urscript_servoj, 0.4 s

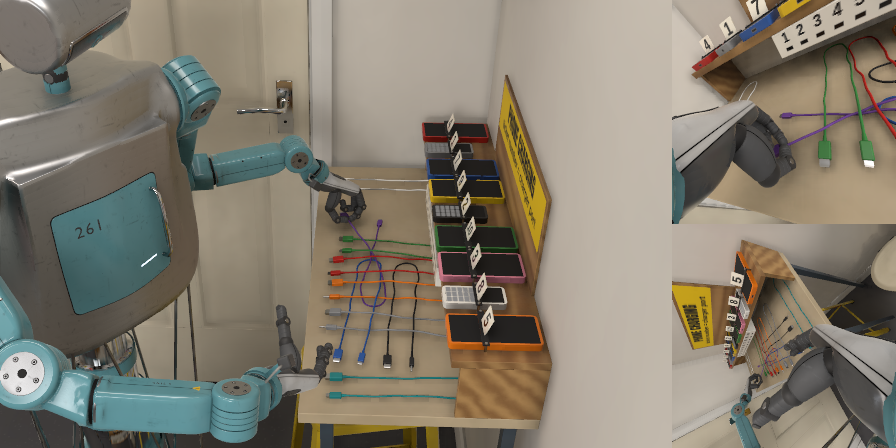R joints 55 8 -64 57 -60 62 -124, 432 125 201, -59 78 21, 35 48 -80, 96, tips 15 -12 123, 21 106 124, 4 106 125. L joints -30 4 66 105 35 -55 15, 99 619 14, 20 -7 -98, -31 -95 0, 0, tips 18 -39 105, 19 -54 107, 6 -44 67. Torso joints 414. Base. Camera 1119 -572 1072, -55 62 -56, 75 67 0
servoj([0.9553, 0.1321, -1.1187, 0.9987, -1.0406, 1.0898, -2.1584]) # right
rq_move(0) # right
set_thumb([0.015, -0.012, 0.123]) # right
set_index([0.021, 0.106, 0.124]) # right
set_middle([0.004, 0.106, 0.125]) # right
servoj([-0.5268, 0.0718, 1.1567, 1.8380, 0.6058, -0.9548, 0.2702]) # left
rq_move(255) # left
set_thumb([0.018, -0.039, 0.105]) # left
set_index([0.019, -0.054, 0.107]) # left
set_middle([0.006, -0.044, 0.067]) # left
set_torso([0.414])
set_base([0.000, 0.000, 0.0000])

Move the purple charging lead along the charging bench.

servoj([-0.5393, 0.0009, 1.1828, 1.8162, 0.6100, -0.8948, 0.2391]) # left
set_thumb([0.018, -0.042, 0.104]) # left
set_index([0.019, -0.052, 0.106]) # left
set_middle([0.006, -0.044, 0.068]) # left
